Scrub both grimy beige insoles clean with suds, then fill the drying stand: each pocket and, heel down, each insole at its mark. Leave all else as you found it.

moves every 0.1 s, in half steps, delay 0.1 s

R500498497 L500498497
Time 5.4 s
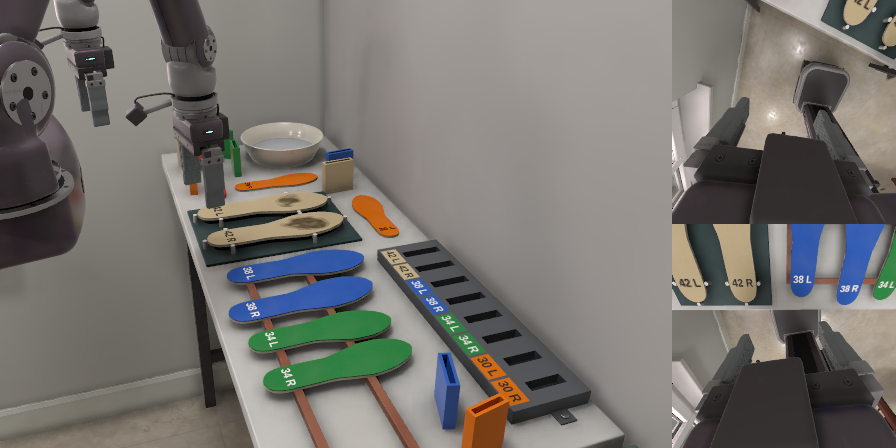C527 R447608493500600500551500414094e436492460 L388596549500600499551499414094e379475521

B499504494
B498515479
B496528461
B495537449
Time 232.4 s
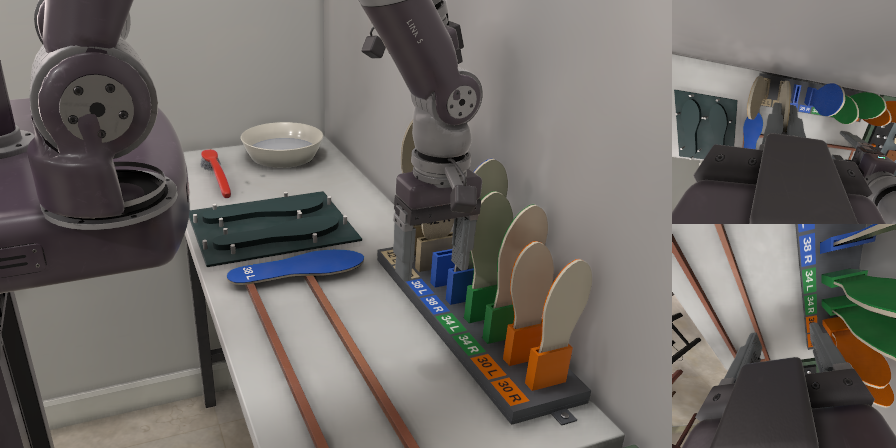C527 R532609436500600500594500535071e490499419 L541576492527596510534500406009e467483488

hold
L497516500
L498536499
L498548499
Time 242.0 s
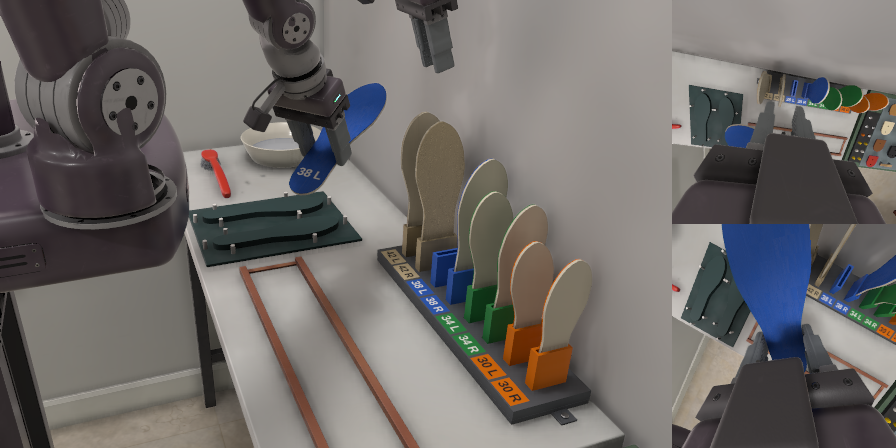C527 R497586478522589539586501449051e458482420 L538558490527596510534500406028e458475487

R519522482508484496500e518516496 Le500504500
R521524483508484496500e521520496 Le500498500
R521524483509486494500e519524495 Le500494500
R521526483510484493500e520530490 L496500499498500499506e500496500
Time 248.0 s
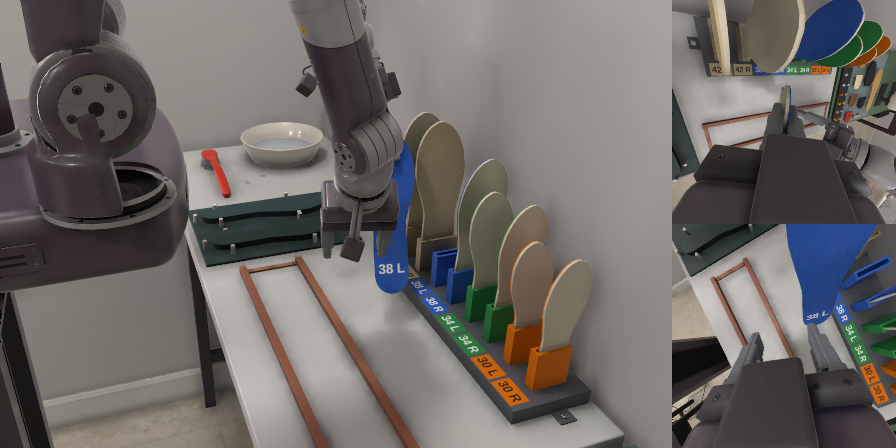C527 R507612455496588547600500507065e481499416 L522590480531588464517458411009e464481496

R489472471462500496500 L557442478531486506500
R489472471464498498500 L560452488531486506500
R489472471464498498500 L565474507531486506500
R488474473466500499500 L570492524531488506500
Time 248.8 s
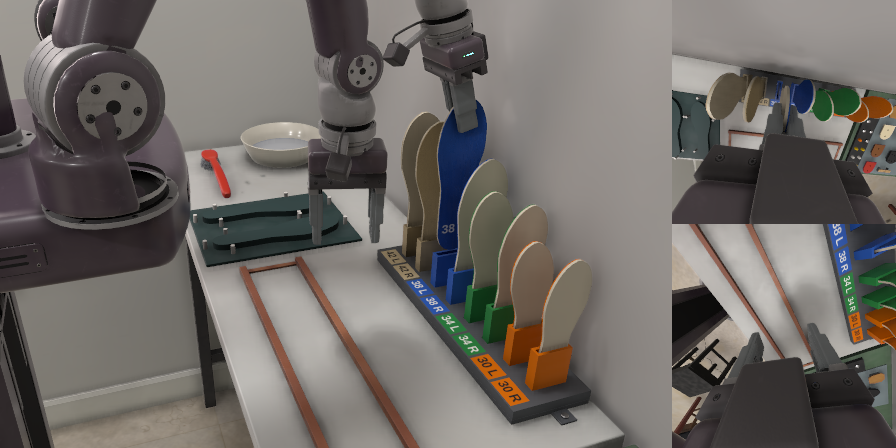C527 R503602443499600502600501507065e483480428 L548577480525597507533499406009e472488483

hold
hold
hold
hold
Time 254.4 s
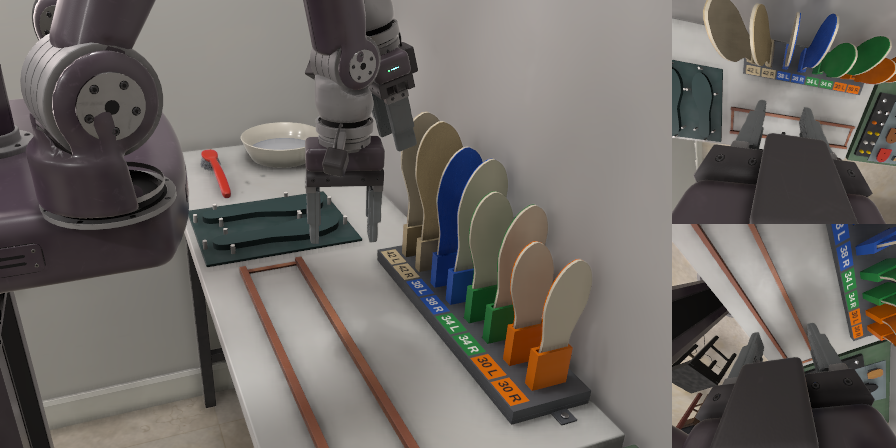C527 R503601443500600500600500507065e482480428 L520579471526596509534500406050e456476478

L490500497
L496500499
hold
hold
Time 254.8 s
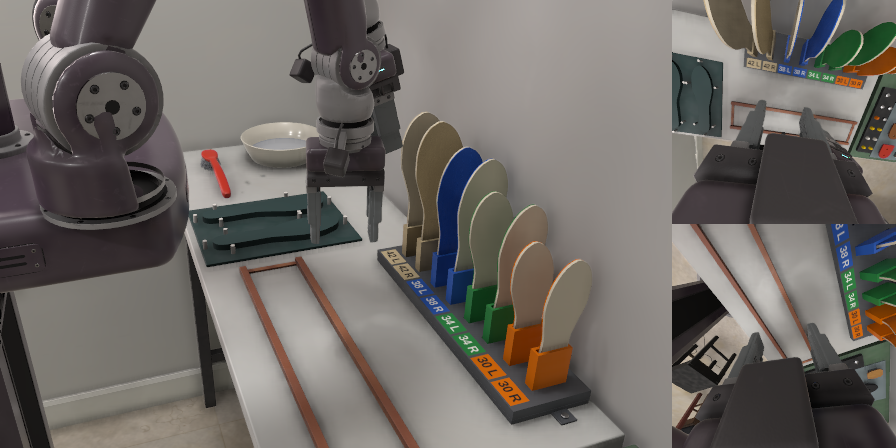C527 R503602443500600500600500507065e483480428 L517579470525596509534500406050e455475477

hold
hold
hold
hold
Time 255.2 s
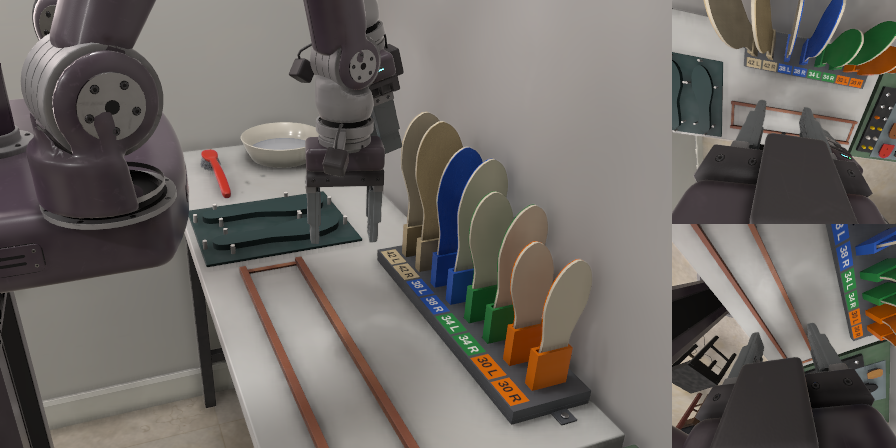C527 R503601443500600500600500507065e482480428 L517579469525596509534501406050e455475477

hold
hold
hold
hold
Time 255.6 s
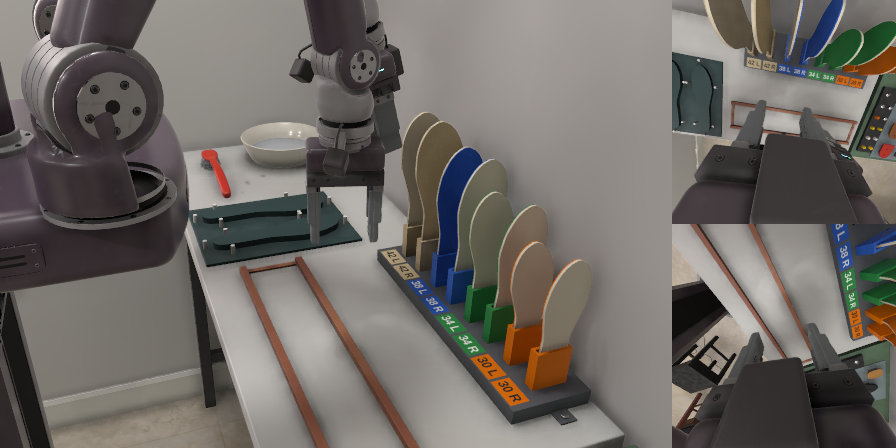C527 R503601443500600500600500507065e482480428 L517579469525596509534501406050e455475477

hold
hold
hold
hold
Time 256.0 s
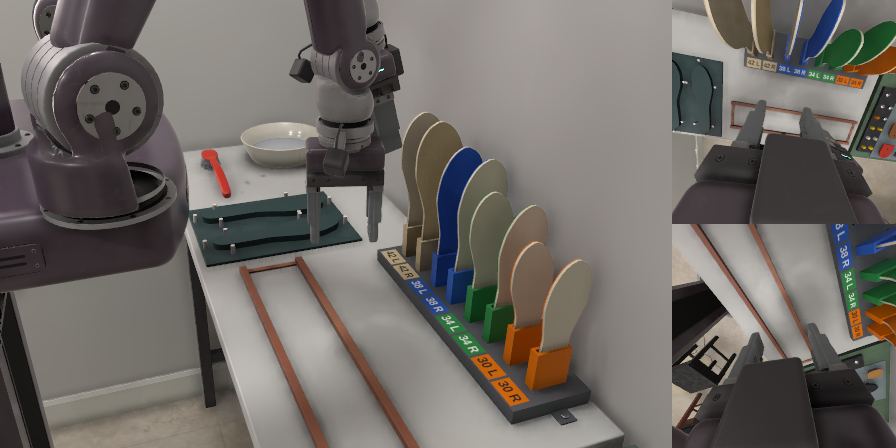C527 R503601443500600500600500507065e482480428 L517579469525596509534501406050e455475477

hold
hold
hold
hold
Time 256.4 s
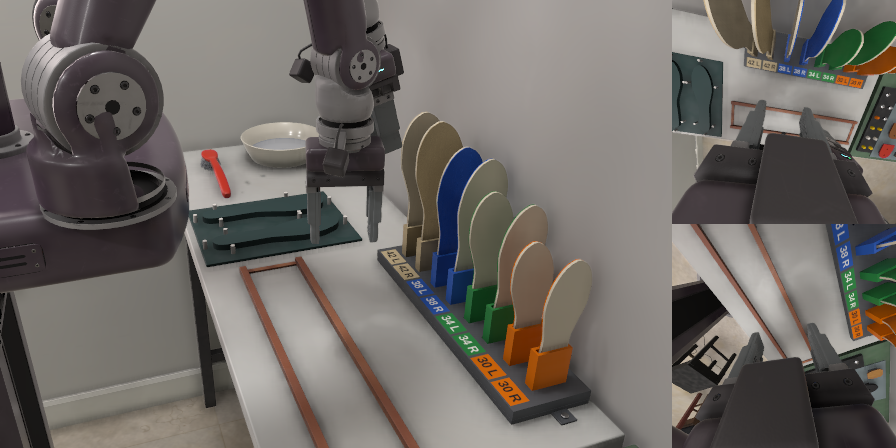C527 R503601443500600500600500507065e482480428 L517579469525596509534501406050e455475477

done
